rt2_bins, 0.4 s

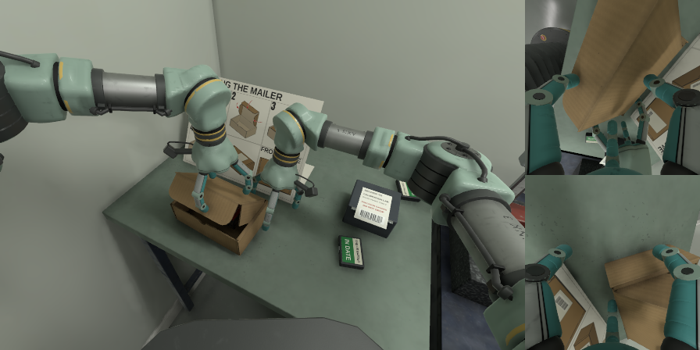R 522 -34 57, -13 18 -97, -25 95 21, 125, tips 0 -71 147, 61 35 147, -61 35 147. L 506 87 145, 2 -1 -100, 89 46 1, 101, tips 0 58 147, 52 -30 147, -50 -29 146. Base. Camera 110 -1 571, 72 -2 -69, -2 -100 0

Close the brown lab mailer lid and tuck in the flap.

0 128 128 128 128 128 128 30 128 128 128 128 128 128 128 128 128 133 125 113 121 117 128 76 128 128 128 128 129 128 128 128 128 128 128 128
